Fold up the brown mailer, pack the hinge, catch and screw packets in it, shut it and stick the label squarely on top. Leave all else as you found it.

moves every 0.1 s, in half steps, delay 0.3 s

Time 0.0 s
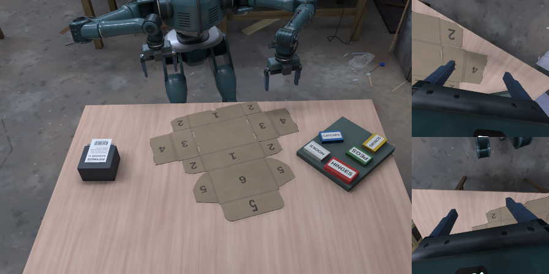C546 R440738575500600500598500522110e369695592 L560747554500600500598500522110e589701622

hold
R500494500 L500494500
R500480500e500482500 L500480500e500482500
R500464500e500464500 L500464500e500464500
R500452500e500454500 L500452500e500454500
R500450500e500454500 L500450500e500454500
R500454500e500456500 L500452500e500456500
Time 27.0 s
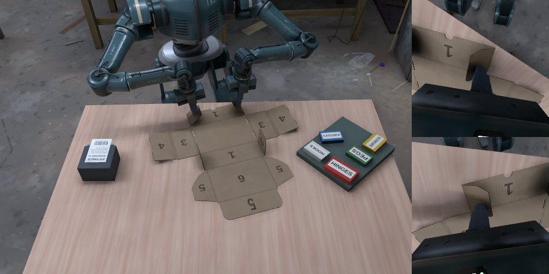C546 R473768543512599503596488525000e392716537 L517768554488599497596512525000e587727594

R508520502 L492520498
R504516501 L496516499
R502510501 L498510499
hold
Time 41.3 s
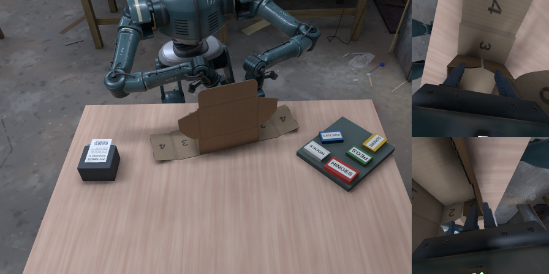C546 R506753542546588510478500598009e409716532 L531758530499600500524500403067e585711581

R436500469508534510500
R438500469508534510500
R438500469507534512500
R438498467507534512500
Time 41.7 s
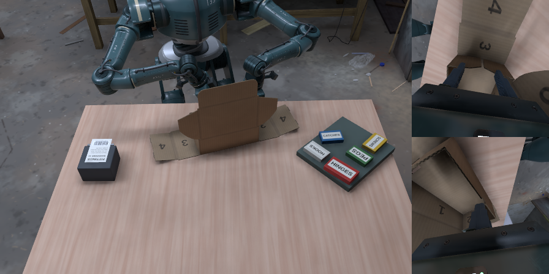C546 R493752536541591503503495600000e399712533 L531758530499600500524500403067e585711581

R436498467507534512500
R436500469505534512500
R436500469505534512500
R438500467508534510500
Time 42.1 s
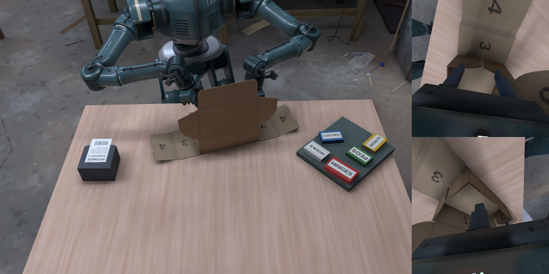C546 R479751530533594499529491595000e389709536 L531758530499600500524500403067e585711581

R438502467508534510500
R438504467507536512500
R439508465505534512500
R439512464505534512500e473484516
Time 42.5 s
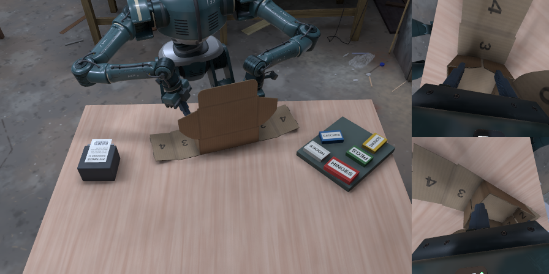C546 R463751523524597496556490582000e378706541 L531758530500600500524500403067e585711581

R441514464508534510500e478490515
R441514464508534510500e482498514
R441518466507534512500e484500512
R441518464505534512500e487494509
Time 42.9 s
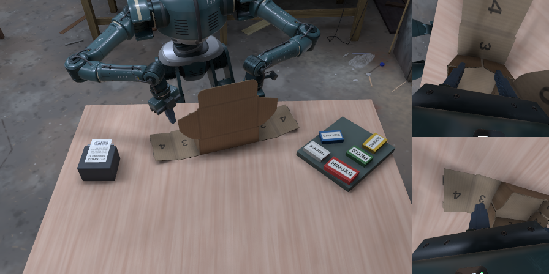C546 R452753516516599495574492567000e374705544 L531758530500600500524500403067e585711581

R441518464505534512500
R443518465506534510500
R450530470506532510500
R459548475506526510500
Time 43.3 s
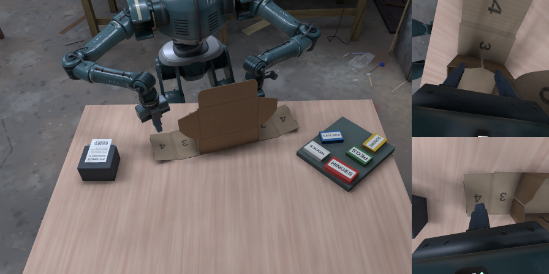C546 R439756509507600496589495545000e371704546 L531759530499600500524500403067e585711581

R477572484503514505500
R492586492
R499560498
hold
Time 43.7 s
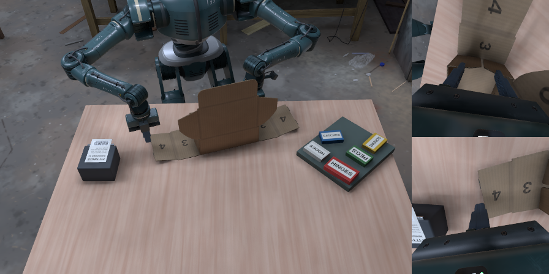C546 R429764503500600500597500525000e369705548 L531758530500600500524500403067e585711581

R502502499
hold
hold
hold
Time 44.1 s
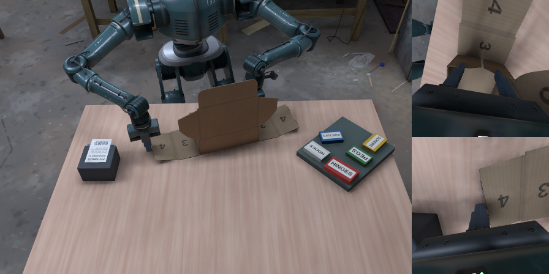C546 R428774503500600500597500525000e370709548 L531758530499600500524500403067e585711581

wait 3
R504512499
R510520501
R512514501
R512502501
R514488502
R518474503
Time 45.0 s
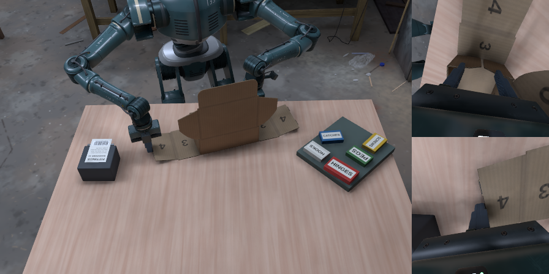C546 R429776503500600500597500525000e371710548 L531758530500600500524500403067e585711581

R520446503
R523424506501500496514e502474492
R531418506504500485500e495468497
R539424508510500471528e488480505
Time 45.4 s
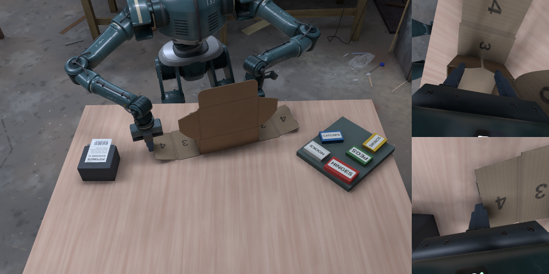C546 R430773503500600500597500525000e372710547 L531758530500600500524500403067e585711581

R547440510511500466500e490490506
R554456514510500463527e495500505
R560472516510500463500e497510505
R560484516510500463524e499512504
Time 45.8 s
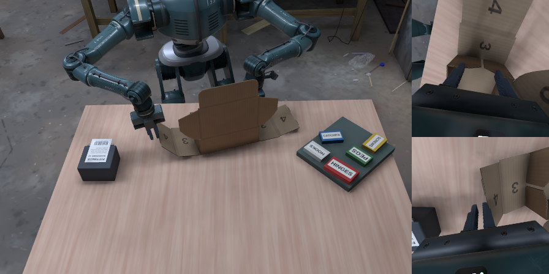C546 R437757505511599503596489524016e371704546 L531758530500600500524500403067e585711581

R553498512509500467500
R543508509508500471520
R537516508507500475500
R537520508506500477519
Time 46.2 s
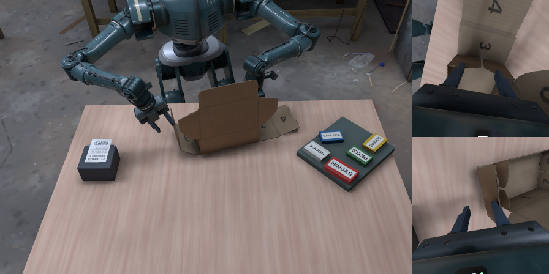C546 R449750508537593509590462523052e370705547 L531758530500600500524500403067e585711581

R537522510507500481500
R537522510505500487518
R548524513501498498500
R562526516497498512500
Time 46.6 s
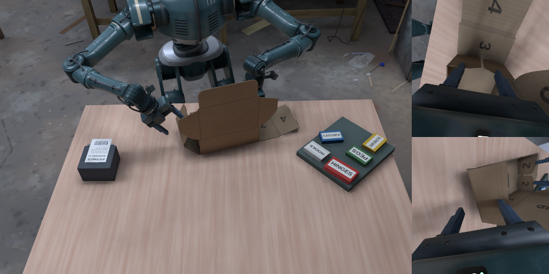C546 R458752510555583513580444520081e370710549 L531758530500600500524500403067e585711581

R566522517493500525496
R562518514491500533485
R551518511490500537500
R539520510490500537485
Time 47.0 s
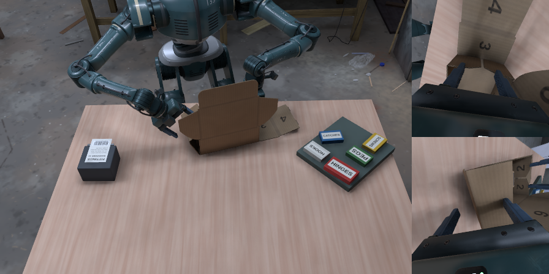C546 R468757513557581514579442520099e375714546 L531758530500600500524500403067e585711581

R519522505490500537500
R504524499490500537489e557480473
R495528495487500534500
R498532491480500528493
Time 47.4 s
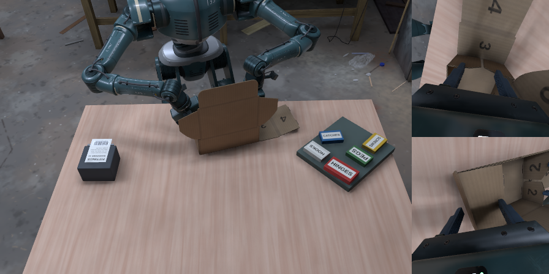C546 R479760516535593508591464523075e390712536 L531758530500600500524500403067e585711581

R495534486472502520500
R497532481466502510490
R493530478465502501500
R495524478466500495489
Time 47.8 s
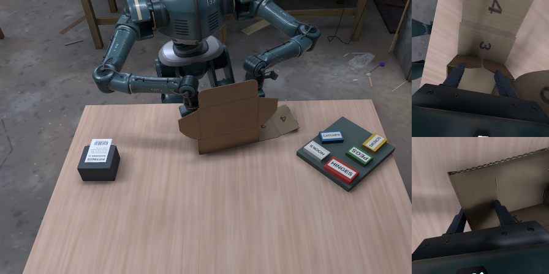C546 R478765515510599498597491524058e401709532 L531758530500600500524500403067e585711581

R490516483475500493500
R488508489487500495490
R482504489494500498485
R480500489
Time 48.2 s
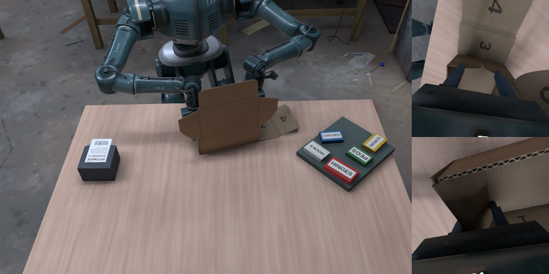C546 R477771511506596473597501524040e401711532 L531758530500600500524500403067e585711581

R484500492
hold
hold
R493500496499502502484
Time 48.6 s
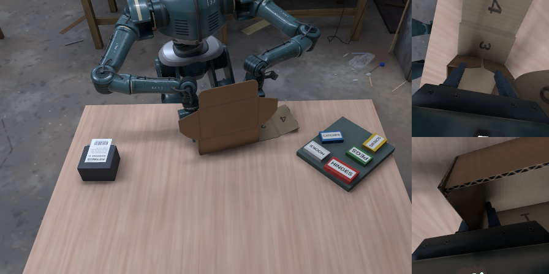C546 R475772510509594467597499525025e397711534 L531758530499600500525500403067e585711581

hold
hold
hold
hold
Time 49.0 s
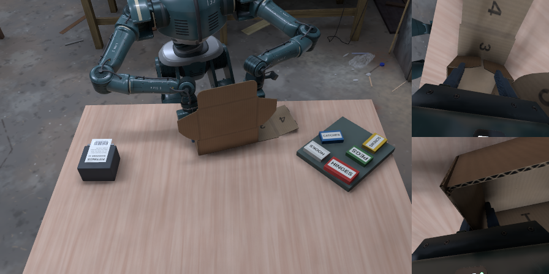C546 R474772509509594466597499524019e396711534 L531758530499600500525500403067e585711581

R502500499
R502500499502500501497
R504500499502500501497
hold
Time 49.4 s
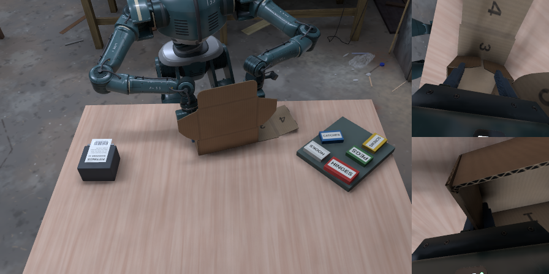C546 R473772509508594466597500524012e395711534 L531758530499600500525500403067e585711581

hold
hold
hold
R504512499
